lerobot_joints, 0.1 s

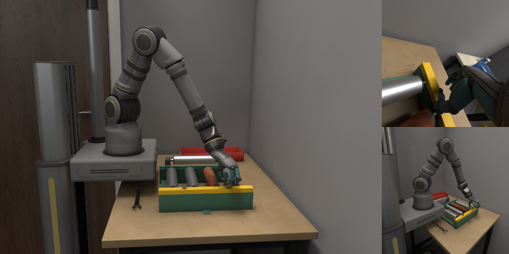R joints 45 24 24 131 76 -29 -50, 407 -199 85, 2 -1 -100, 51 -86 2, 14, tips 14 21 90, 14 58 91, 5 37 62. Torso joints 580. Base. Camera 207 -1098 465, 9 97 -21, 100 -9 1
{"j1.pos": 45.0, "j2.pos": 23.5, "j3.pos": 23.7, "j4.pos": 131.0, "j5.pos": 76.4, "j6.pos": -29.5, "j7.pos": -49.6, "grip.pos": 18, "thumb_x.pos": 14.1, "thumb_y.pos": 20.6, "thumb_z.pos": 90.2, "index_x.pos": 14.1, "index_y.pos": 58.4, "index_z.pos": 91.3, "middle_x.pos": 4.8, "middle_y.pos": 37.0, "middle_z.pos": 62.4, "t1.pos": 579.9, "forward.pos": 0.0, "left.pos": 0.0, "turn_left.pos": 0.0}

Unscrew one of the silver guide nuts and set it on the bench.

{"j1.pos": 38.5, "j2.pos": 31.5, "j3.pos": 26.3, "j4.pos": 118.5, "j5.pos": 108.2, "j6.pos": -53.7, "j7.pos": -44.0, "grip.pos": 18, "thumb_x.pos": 14.0, "thumb_y.pos": 20.8, "thumb_z.pos": 90.3, "index_x.pos": 14.1, "index_y.pos": 58.1, "index_z.pos": 91.3, "middle_x.pos": 4.7, "middle_y.pos": 37.0, "middle_z.pos": 62.5, "t1.pos": 579.3, "forward.pos": -0.2, "left.pos": 0.1, "turn_left.pos": 0.0}
